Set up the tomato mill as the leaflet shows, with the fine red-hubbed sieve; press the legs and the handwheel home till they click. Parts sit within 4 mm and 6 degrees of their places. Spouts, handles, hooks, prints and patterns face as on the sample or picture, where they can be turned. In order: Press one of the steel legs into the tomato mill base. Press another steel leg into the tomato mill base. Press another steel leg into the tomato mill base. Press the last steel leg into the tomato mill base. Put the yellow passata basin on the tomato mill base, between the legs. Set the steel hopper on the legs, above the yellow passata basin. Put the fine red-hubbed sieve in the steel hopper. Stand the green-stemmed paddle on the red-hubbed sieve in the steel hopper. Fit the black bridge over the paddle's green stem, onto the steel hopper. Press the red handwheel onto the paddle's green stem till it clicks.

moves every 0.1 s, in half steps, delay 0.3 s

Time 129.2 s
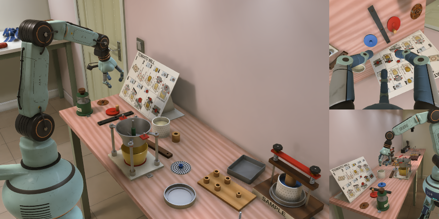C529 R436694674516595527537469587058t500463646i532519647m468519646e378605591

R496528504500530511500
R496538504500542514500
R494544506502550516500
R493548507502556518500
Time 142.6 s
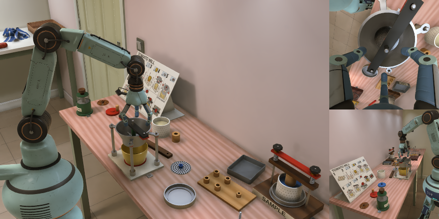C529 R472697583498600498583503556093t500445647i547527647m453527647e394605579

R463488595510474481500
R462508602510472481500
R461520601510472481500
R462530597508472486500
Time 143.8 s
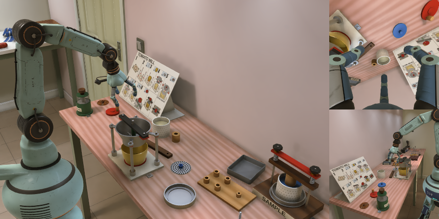C529 R451700640521596518539475588099t500442646i550529646m450529646e374603582

R468558591496474501500
R468558591494474503500
R468560591492476503500
R469558590489476506500
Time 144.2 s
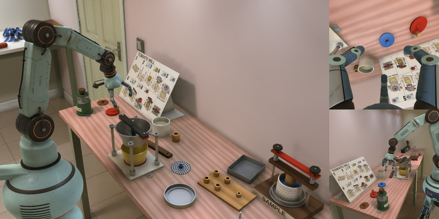C529 R443713662517596520520476595099t500442646i550529646m450529646e383607595

R468560591487476507500
R468558591486476509500
R469558590485474507500
R472552584486476509500
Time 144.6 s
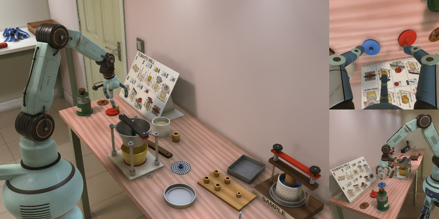C529 R436724679511598515505484599099t500442646i550529646m450529646e388613608

R474546575487480510500
R481536554490486507500
R486524537493490504500
R493512519497494503500
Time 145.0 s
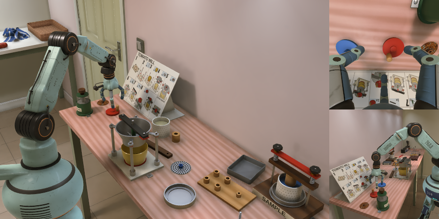C529 R429736697503600505488496599099t500442646i550529646m450529646e392627626

hold
hold
hold
hold
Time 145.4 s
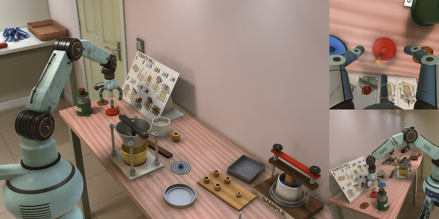C529 R427740704500600500481500598099t500442646i550529646m450529646e394637635

R501514501
R501534501
R501552501
R500562500
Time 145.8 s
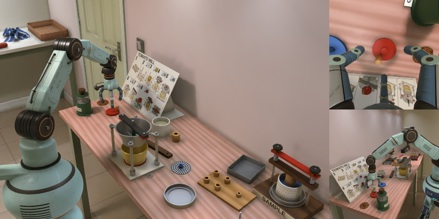C529 R427741704500600500481500598099t500442646i550529646m450529646e394637635

R500554500
R500540500
R500520500
hold
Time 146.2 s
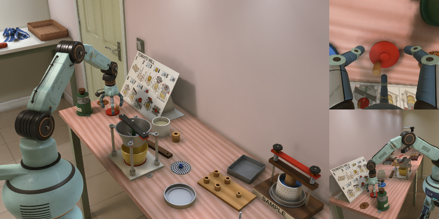C529 R427752704500600500481500598099t500442646i550529646m450529646e396642638

hold
hold
hold
Rt500514500i489494500m511494500
hold
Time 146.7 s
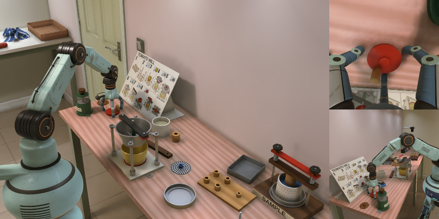C529 R427756704500600500481500598100t500442646i550529646m450529646e396644640

Ri489494500m511494500
Rt500510500i489494500m510494500
Rt500504500i491495500m509495500
Rt500499500i500499500m500499500
Rt500508498i489493498m511493498
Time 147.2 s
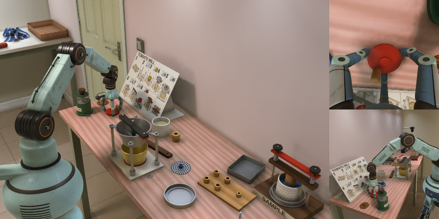C529 R427756704500600501481499598075t500456647i540523646m460524646e396644640

Rt500519495i477487493m523487493
Rt500526492i468482488m532482488
Rt500525493m531483489
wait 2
R500486500
R500466500
R503438497
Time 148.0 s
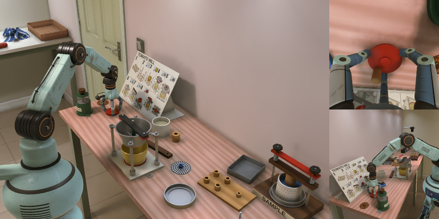C529 R427756704500600500481500598070t500459646i539522646m462522646e396644640

R504418490501502499500
R509406476506506497500
R516406460508510494500
R524416437511516491500
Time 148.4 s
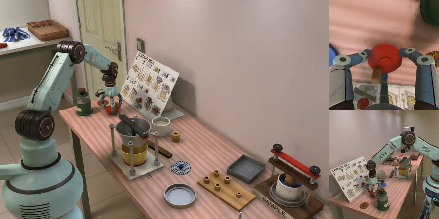C529 R427746704500600501481499598070t500459646i539523646m462522646e395638635

R530430420515518490500
R532444412518520490500
R535450409518522490500
R535454409514522491500
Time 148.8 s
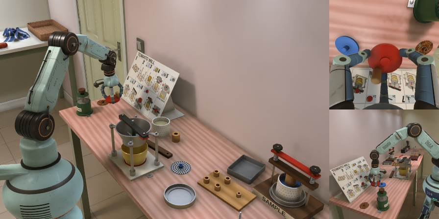C529 R431729695505600507489494599070t500459646i539523646m462522646e392625624

R537454407511520494500
R537454407508520494500
R537454407507522496500
R535454409503522497500
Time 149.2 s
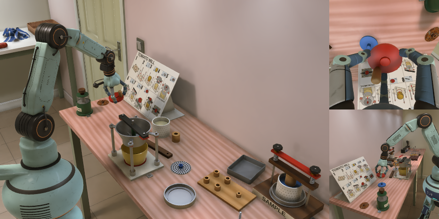C529 R439718676514597519503480598070t500459646i539523646m462522646e387612605

R537454410500522500500i469481489m530485490
R538454409499522501500
R538456409497522500500
R538456406496522501500
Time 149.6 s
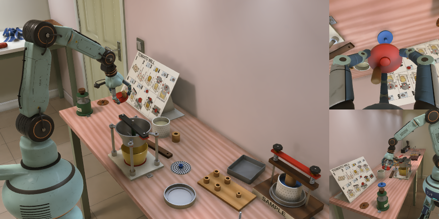C529 R448707653520595522520474594070t500459646i539523646m462522646e379604587

R541460406496522504500
R541464406494522506500
R541468406494524509500
R541474403495524511500
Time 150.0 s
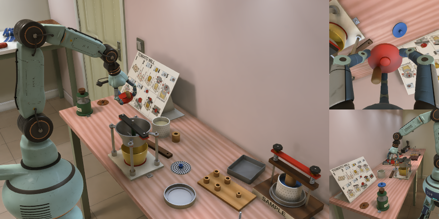C529 R456697633522596518536475590070t500459646i539522646m463522646e374602581

R544482403493524513500
R545490402490524519500
R545494399489524520500
R542502407489522520500
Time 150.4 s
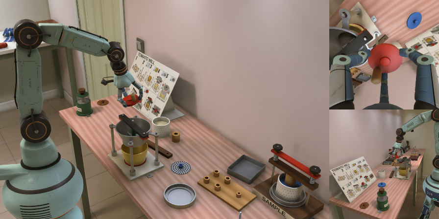C529 R465691612518598512552480583070t500459646i539522646m463522646e376602580

R537506419490518519500
R526514442493514513500
R515518464494508506500
R507512484496504501500
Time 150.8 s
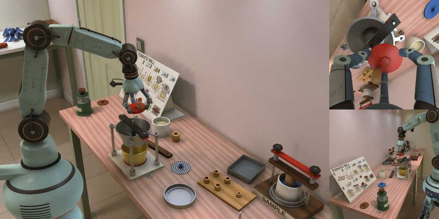C529 R472690594507600504566492575070t500459646i539522646m463522646e386604580

hold
hold
hold
hold
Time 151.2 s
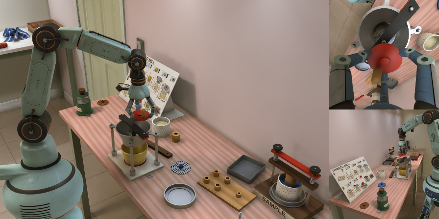C529 R476693584501600500572499570070t500459646i539522646m463522646e393605579

R490504502
R482508505
R473512508
R466514509501502501500
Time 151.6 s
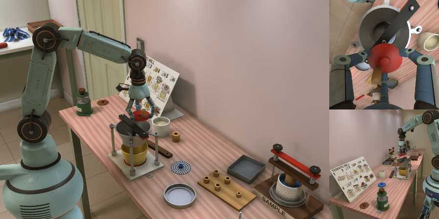C529 R475693585501600500572499570070t500459646i539522646m463522646e392605579

R469512506
R477510503
R489504503
hold
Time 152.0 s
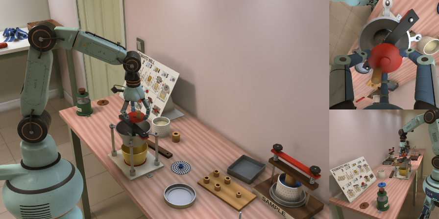C529 R469696586500600501572499569070t500459646i539522646m463522646e388604579

hold
hold
R500502500
R500504500
R500506500
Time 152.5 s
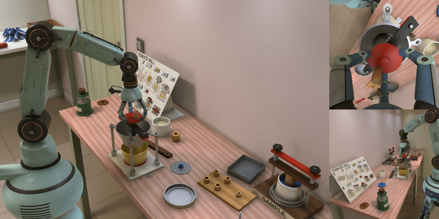C529 R468697587500600501572499569070t500459646i539522646m463522646e387604579

R500506500
R500508500
R500508500
R500508500
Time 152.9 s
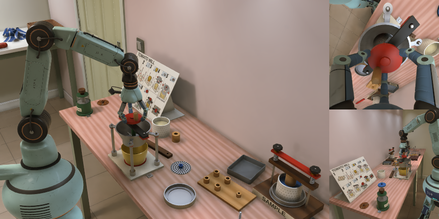C529 R468698587500600501572499569070t500459646i539522646m463522646e387604579

R500508500
R500506500
Rt500523494i468482489
hold
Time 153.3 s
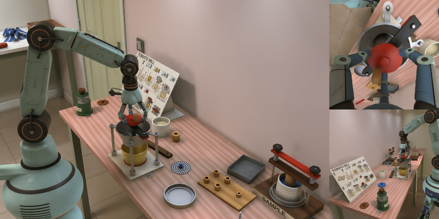C529 R468700587500600501572499569070t500459646i539522646m463522646e388604579

hold
R499508499
R499516499
R500518500
R500524500
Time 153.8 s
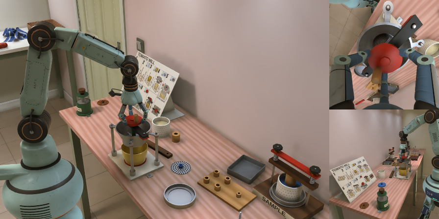C529 R468700587500600501572499569070t500459646i539522646m463522646e388604579

R500524500499500501500t500523493i469482489m529482489
hold
hold
R500510500t500512498i484491497m516491497
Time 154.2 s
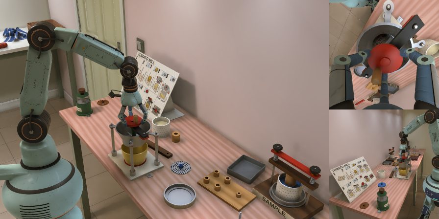C529 R468702586501600501572499569070t500459646i539522646m463522646e389604579

R500500500t500501500i500500501m500500501
R500500500t500498500i502501500m498501500
Rt500496500i503502500m497502500
Rt500489500i508505500m492505500
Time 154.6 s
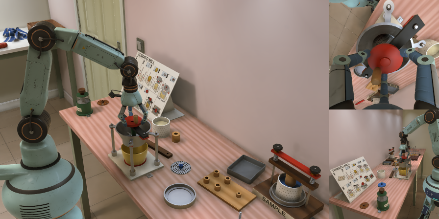C529 R468701586500600500572500569071t500458646i539523646m462522646e389604579

R500500500t500484500i512507500m488507500
R501486501t500489500i507504500m490505500
R501468501m495502500
R500446500m499500500
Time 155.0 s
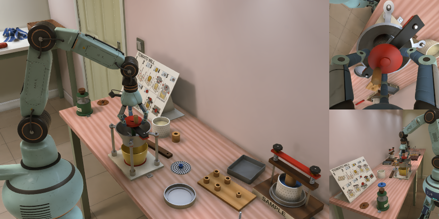C529 R468701586500600500572500569084t500451646i544526646m457525646e389604579

R501430499t500500501
R500424500
R500424500
R500440500
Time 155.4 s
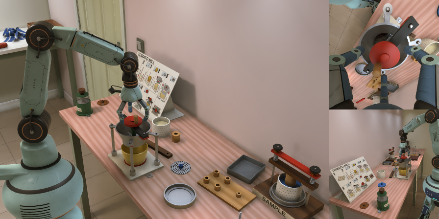C529 R468694587500600500572500569099t500443646i550529646m450529646e386604579

R500460500
R501480501
hold
R500500500
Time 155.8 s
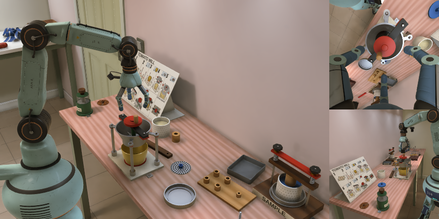C529 R468679586500600500572500569099t500443647i550529646m450529646e382603578

hold
hold
hold
hold
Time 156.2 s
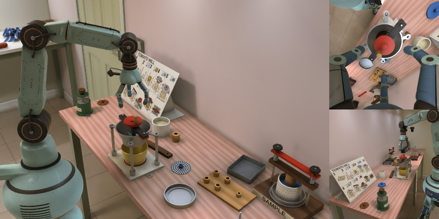C529 R468677587500600500572500569099t500443647i550529646m450529646e382603578

hold
hold
hold
hold
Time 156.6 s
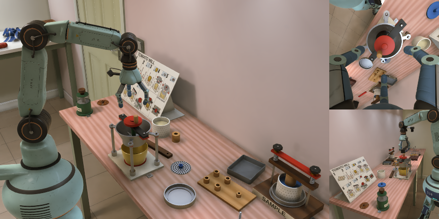C529 R468677587500600500572500569099t500443647i550529646m450529646e382603578

hold
hold
hold
hold
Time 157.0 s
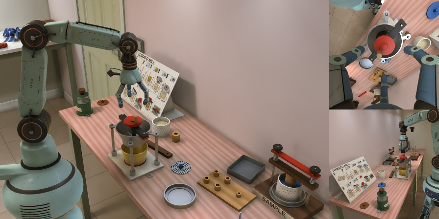C529 R468677587500600500572500569099t500443647i550529646m450529646e382603578

done
